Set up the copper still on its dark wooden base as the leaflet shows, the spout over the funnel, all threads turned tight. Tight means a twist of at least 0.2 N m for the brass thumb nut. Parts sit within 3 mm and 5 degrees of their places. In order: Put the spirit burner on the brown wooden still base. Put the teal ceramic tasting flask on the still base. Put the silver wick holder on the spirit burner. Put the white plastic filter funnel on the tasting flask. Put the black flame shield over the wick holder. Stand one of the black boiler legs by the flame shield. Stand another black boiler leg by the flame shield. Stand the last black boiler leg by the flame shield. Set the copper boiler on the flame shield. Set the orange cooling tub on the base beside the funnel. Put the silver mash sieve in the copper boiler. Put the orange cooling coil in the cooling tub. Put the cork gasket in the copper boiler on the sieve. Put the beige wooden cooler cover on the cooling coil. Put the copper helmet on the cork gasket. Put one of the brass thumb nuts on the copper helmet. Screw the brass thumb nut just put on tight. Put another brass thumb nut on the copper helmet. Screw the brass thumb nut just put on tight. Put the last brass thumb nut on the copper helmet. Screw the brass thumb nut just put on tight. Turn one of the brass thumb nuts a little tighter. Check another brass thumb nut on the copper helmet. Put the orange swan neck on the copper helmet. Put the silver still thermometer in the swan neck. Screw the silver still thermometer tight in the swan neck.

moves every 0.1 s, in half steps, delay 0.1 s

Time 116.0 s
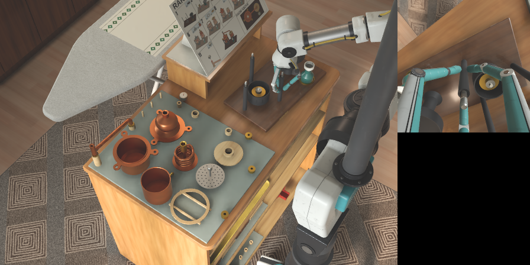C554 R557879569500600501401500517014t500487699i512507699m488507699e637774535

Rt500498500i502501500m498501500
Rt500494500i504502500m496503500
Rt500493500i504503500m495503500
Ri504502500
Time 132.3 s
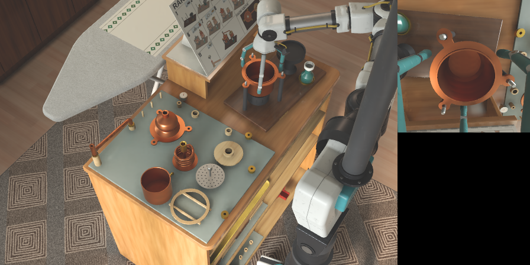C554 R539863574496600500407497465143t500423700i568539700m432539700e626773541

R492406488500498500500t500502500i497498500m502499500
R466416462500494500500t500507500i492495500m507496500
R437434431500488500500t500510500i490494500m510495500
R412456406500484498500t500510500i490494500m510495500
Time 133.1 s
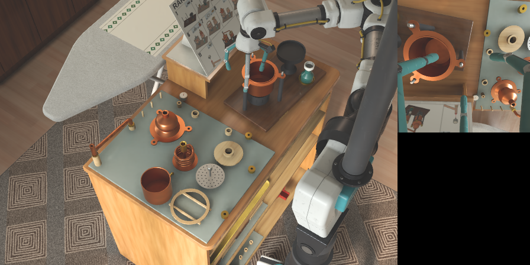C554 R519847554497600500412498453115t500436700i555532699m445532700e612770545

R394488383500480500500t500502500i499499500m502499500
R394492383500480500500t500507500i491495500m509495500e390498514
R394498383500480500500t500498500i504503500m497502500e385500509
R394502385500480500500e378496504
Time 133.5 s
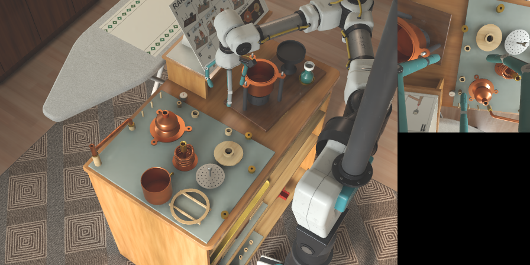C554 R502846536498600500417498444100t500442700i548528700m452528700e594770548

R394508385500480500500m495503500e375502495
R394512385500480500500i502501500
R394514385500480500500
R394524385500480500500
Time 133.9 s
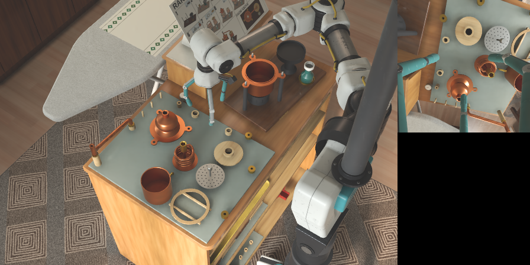C554 R485847518499600500424499435110t500438700i553531700m447531700e573771547

R395528387500482500500
R395532387502480500500e369520458
R397536388502480500500e370516450
R397538388500480500500
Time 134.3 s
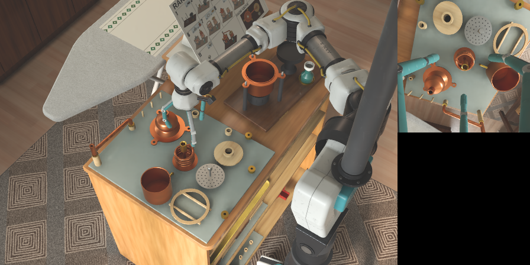C554 R469853501500600500431500427110t500438700i553531700m447531700e552774540

R397538388500480500500
R397540389500480500500
R400544392502482500500
R416556407502484502500
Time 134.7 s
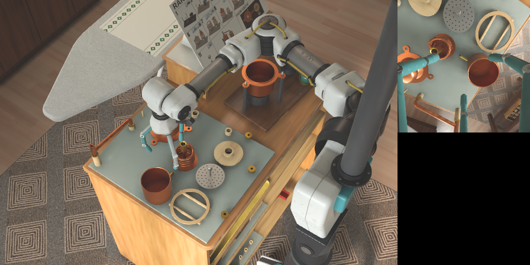C554 R453859484501600500439500421110t500438700i553531700m447531700e532778529

R435568426500488502500
R461568455500492502500e458534459
R482560477e480530476
R493538491
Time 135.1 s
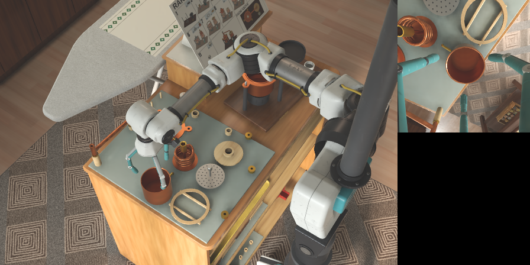C554 R445870475501600500444501417110t500438700i553531700m447531700e523783520

hold
hold
hold
hold
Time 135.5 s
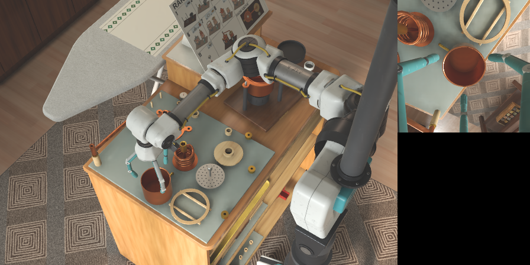C554 R444872475500600500444500417110t500438700i553531700m447531700e523785520

hold
hold
R500500498
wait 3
R502500498
R503510496
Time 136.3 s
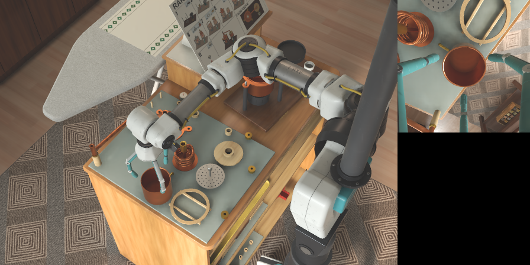C554 R444873475500600500444500417110t500438700i553531700m447531700e523785520

R503522496
R501532496
R501536496
R501534496
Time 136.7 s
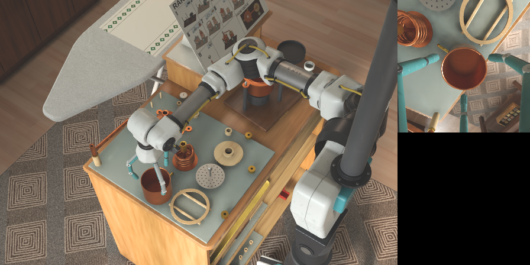C554 R445877475500600500444500417110t500438700i553531700m447531700e523787520

R502530498
R500518498
R500510498
hold
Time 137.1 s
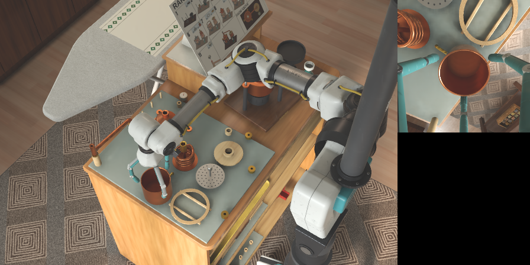C554 R445881475500600500444500417110t500438700i553531700m447531700e523789519

Rt500501500i498499500m502499500
Rt500507500i493496500m507496500
Rt500511500i490494500m510494500
Rt500511500i491494500m509494500
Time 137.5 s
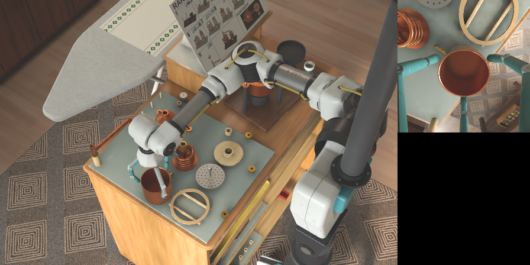C554 R445881475500600500444500417097t500445700i547528700m453528700e523790519

Rt500504500i501500500m499500500
Rt500511498i484491498m516491498
Rt500525496i467481494m533481494
Rt500536493i452472488m548473488
Rm547473488
Rt500534494i455473488m546474488
Rt500532495i457475490m543475490
Rt500531495i458475490m542476490
Rt500530495i459476491m540476491
Rt500529495i460477491
hold
R501494496t500528496m540477491
R501478496
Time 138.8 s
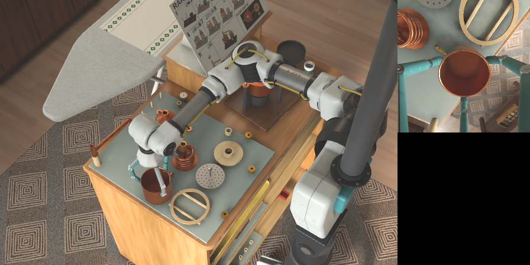C554 R445881475500600500444500417092t500449699i546527699m454527699e523790519

R501454496
R500414498
R504382501500502500500e503436517
R518362515500506500500e521424532
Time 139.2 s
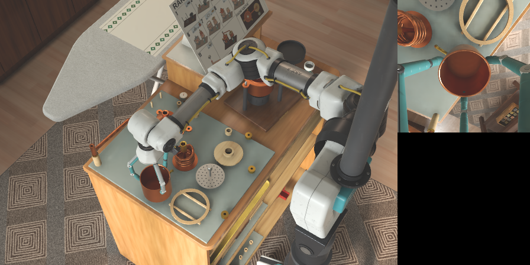C554 R445871475500600500444500417092t500449699i546527699m454527699e524785521

R537364533500514500500e537428543
R561386561500522500500e565440560
R582414583500532498500e588454569
R595436597500536498500e609468575
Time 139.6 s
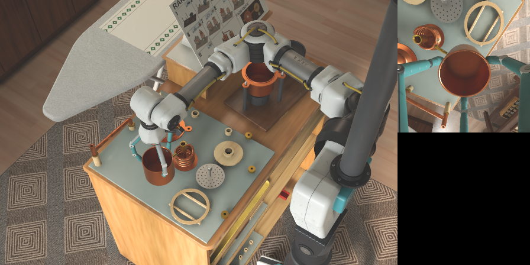C554 R452853483499600500436500423092t500449699i546527699m454527699e532774529

R603448602500540498500e620472573
R605452603500540500500
R606454605500540498500
R606454605500540498500
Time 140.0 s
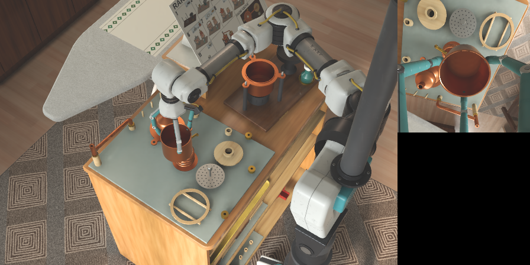C554 R468846500499600500421499439092t500449699i546527699m454527699e551770540

R606456605500540498500
R604456605500542498500
R606458605500542498500e633480528
R606460605500542500500i460477491m540478491e632482520
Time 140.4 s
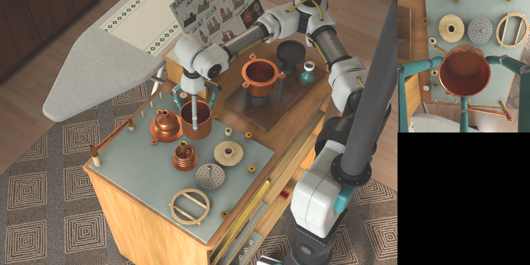C554 R484840517500600500409500458092t500449699i546527699m454527699e571768546

R606464605500540500500e632486512
R608468605500540498500e627492505
R606468607500540498500e624494498
R606472607502542498500e619500493
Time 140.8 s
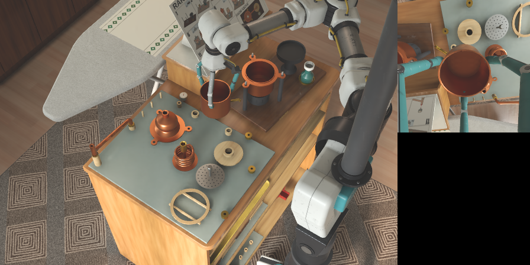C554 R501835534500600500402500479092t500449699i546527699m454527699e592766548

R608474607502542500500e616498487
R608476607502542498500
R610480608500542498500
R608482607500540498500
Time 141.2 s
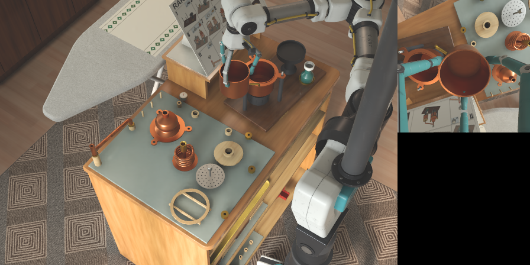C554 R517832552500600500400500501092t500449699i546527699m454527699e609766546

R610486608500540500500
R610488608500540500500
R610490608502542500500
R608492607502542498500
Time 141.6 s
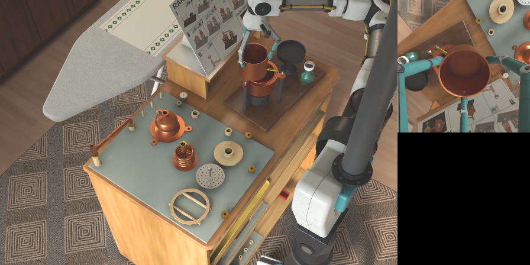C554 R534831569499600499403500523092t500449699i546527699m454527699e622767542

R607494609502540498500
R610496608500540498500
R609496610500540500500
R610494608502542500500
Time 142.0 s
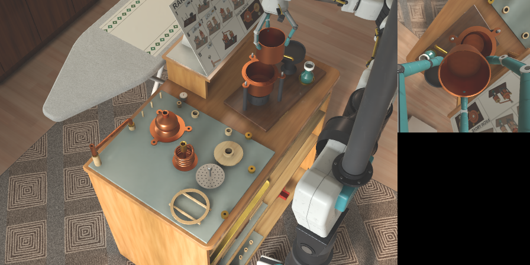C554 R551831587500600499410500544092t500449699i546527699m454527699e629768539

R608498607502540500500i459478491m541478491
R599520598502538498500
R587546584502532498500
R559574557502522498500
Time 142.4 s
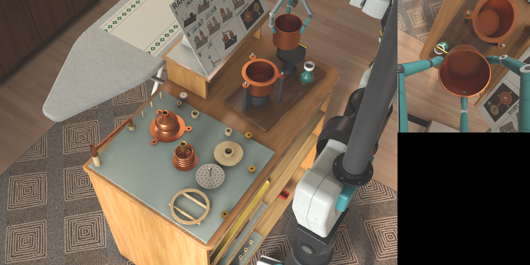C554 R567834604500600499421500562092t500449699i545528699m454528699e632769538

R534588530
R515582509
R504564499e498506502
R501538496e498502502
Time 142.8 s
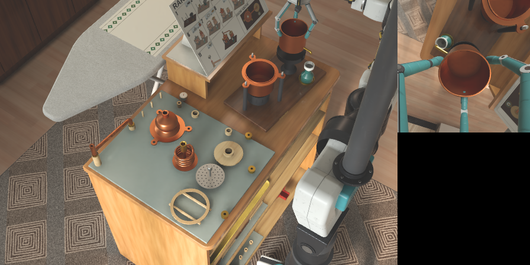C554 R571847608500600500424500565092t500449699i545528699m454528699e632771538

Re497500504
hold
hold
hold
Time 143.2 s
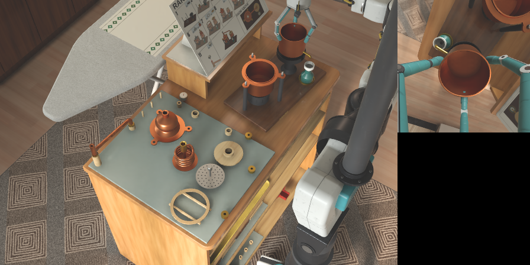C554 R571850608500600500424500566092t500449699i545528699m454528699e632771538

R501494496
hold
R501498496500502500500
R501504494502504502500
R501508494
R501510494
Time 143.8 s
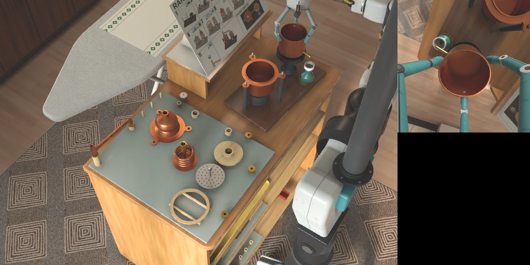C554 R571851608500600500425499566092t500449699i545528699m454528699e633771538

R501510496
R501510496t500527497i460479491m541479491
R501510496
R501510496
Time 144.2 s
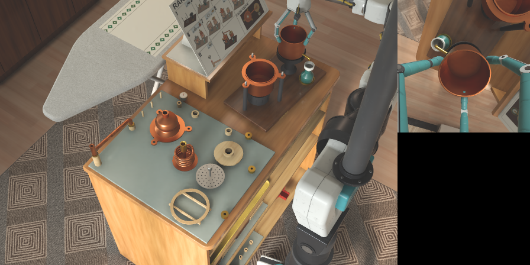C554 R571853608499600501426499567092t500449699i546528699m454528699e633771538

R501510496
R501508496
R501504496
hold
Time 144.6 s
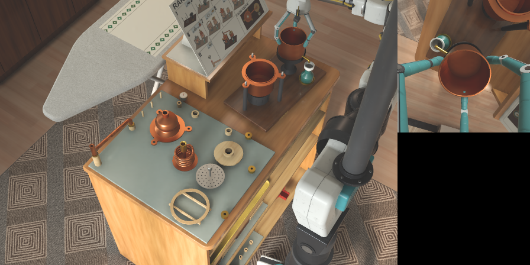C554 R571856608499600501426499567092t500450699i546528699m455528699e633772538

hold
R501498496t500520498i470484495m531484495
Rt500507499i490495499m511494499
Rt500499500i501500500m499500500
Rt500499500i501500500m499500500
Rt500498500i501501500m499501500
Rt500498500i501501500m499501500
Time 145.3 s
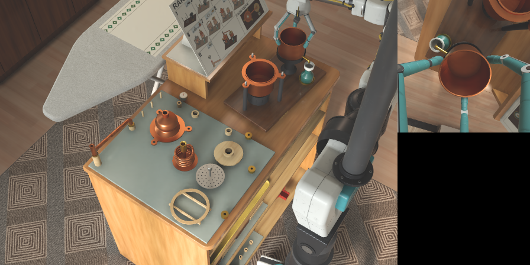C554 R571856608499600501426499567098t500447699i548530699m452530699e633772538

Rt500493500i504502500m496502500
Rt500492500i506503500m493503500
Ri505501500m495501500
Rt500497501i502500500m498500500
R501494496t500499501
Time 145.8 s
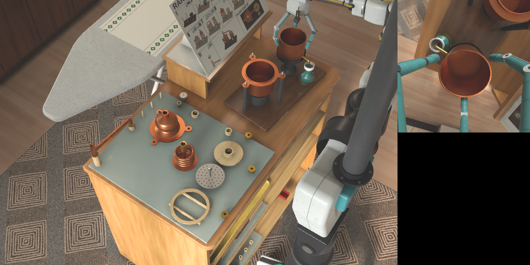C554 R571856608499600501426499567111t500439699i554531699m446531699e633772538

R501478496
R499456496
R497428493
R490412484t500503500i497498500m502498500
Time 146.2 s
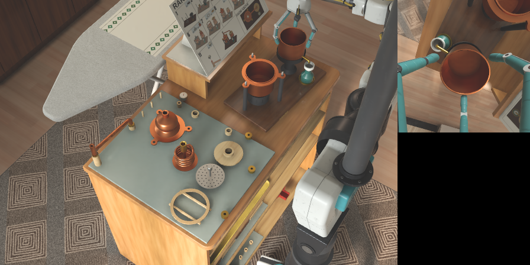C554 R571851608499600501426499567111t500438700i554531699m446531699e633771538

R471424453t500508500i492495500m507495500
R447446418500498500500t500512500i489493500m510494500
R429470391t500512500i489494500m511494500
R419484377t500512500i489494500m511494500
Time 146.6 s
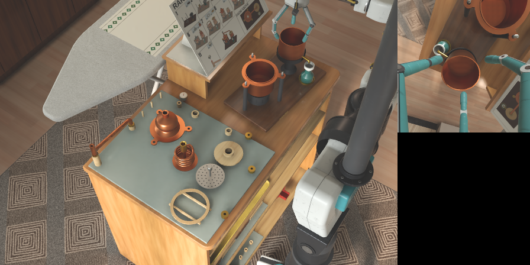C554 R564841598499600501425498566087t500451700i543525699m456525699e635770536

R416492372498498500500t500512500i490494500m510494500
R414496370498498500500t500512500i490494500m510494500
R414496370498496500500t500512500i490494500m510494500
R414498370t500512500i490494500m510494500
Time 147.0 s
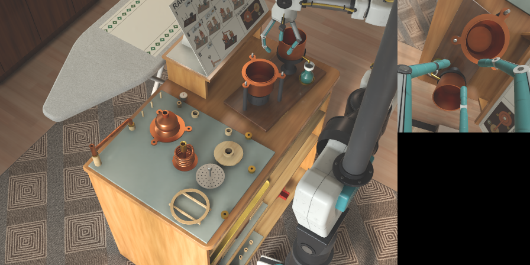C554 R551841579499600501425499566057t500466700i530518699m469518699e634770537

R416502370t500512500i490494500m510494500
R416506372498498500500t500505500i492495500m510495500
R416510372t500504500i496498500m504498500
R416514372498496500500i499500500
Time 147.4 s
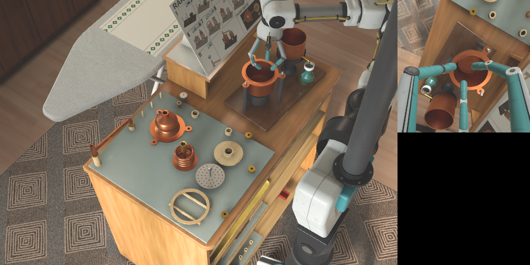C554 R538842559500600501424499565034t500476700i520511699m480512699e628771540

R416518372t500507498i495497498m505497498
R416522372t500501500i499499500m502499500
R416526372498498502500t500503499i496498499m504497499e418484527
R416530372t500497501i502501501m499501501
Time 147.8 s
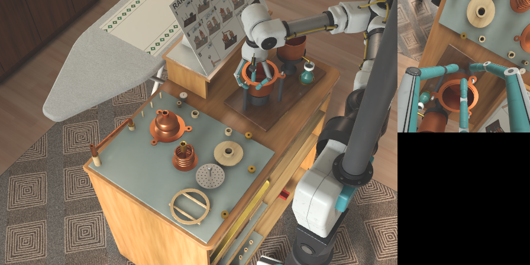C554 R525845540500600501423500563027t500480699i517510699m483510699e616773544

R418534375500498502500
R420538375500496500500i502501501
R419542377
R421544377
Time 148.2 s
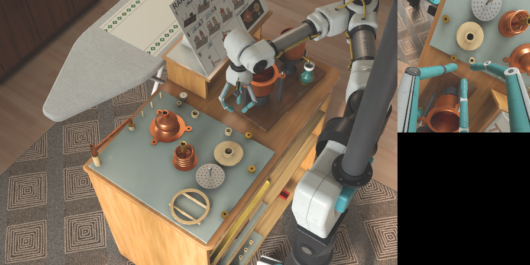C554 R512851521500600501422500562030t500478700i519511699m482511699e598772548

R419544377498498502500
R419546377498498502500e375530493
R419546377e374528487
R422548382500498502500
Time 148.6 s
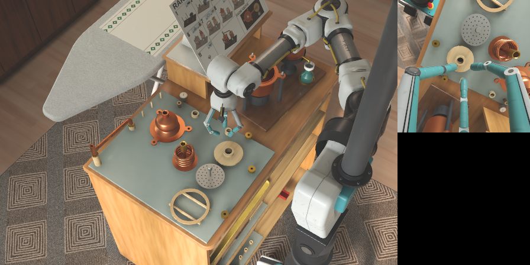C554 R499859502500600500421500561030t500478700i519511699m482511699e578777547

R434560398
R448572420500498502500
R470572450
R486562473
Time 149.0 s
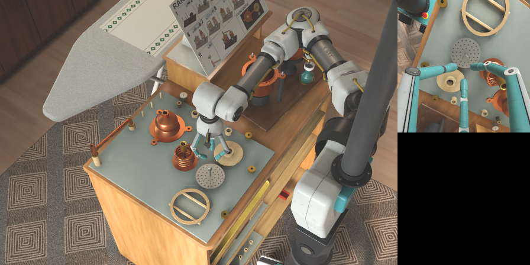C554 R490869489500600500421500561030t500478700i519511699m482511699e562784543

R496538489
R501520494
hold
hold
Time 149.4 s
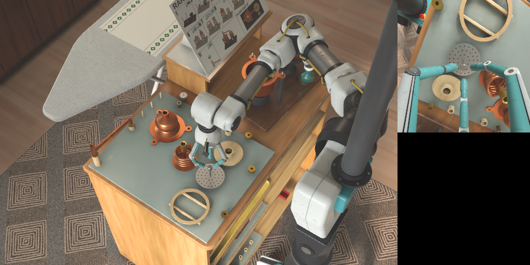C554 R489874487500600500420500561030t500478700i519511699m482511699e561787542

hold
R500498498
R500500498
R500508498
R500520498
R500528498500498498500
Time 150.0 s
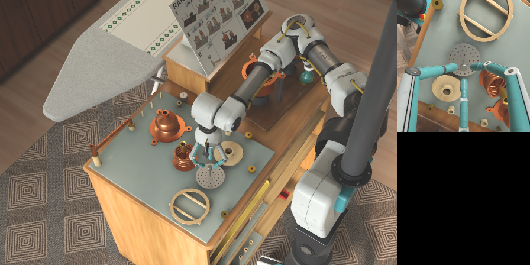C554 R490875487500600500420500561030t500478700i519511699m482511699e561788542

R501532496
R501530496
R501528496
hold
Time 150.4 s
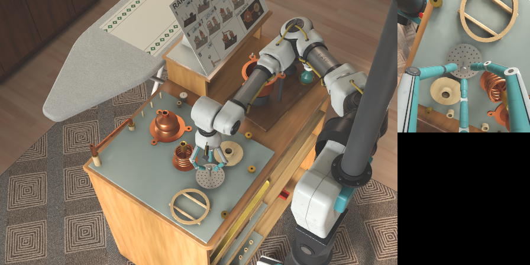C554 R490880487501600500420501560030t500478700i519511699m482511699e561790541

hold
hold
Rt500503500i498499500m502498500
Rt500505500i496498500m504497500
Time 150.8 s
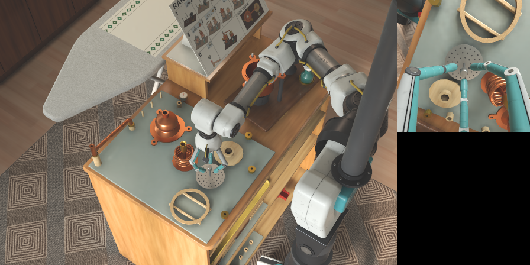C554 R490882487500600500420500560029t500479700i518511699m482511699e561791541

Rt500505500i496498500
Rt500505500i496498500m504498500
Rt500504500i496498500m504498500
Rt500501500i499499500m501500500
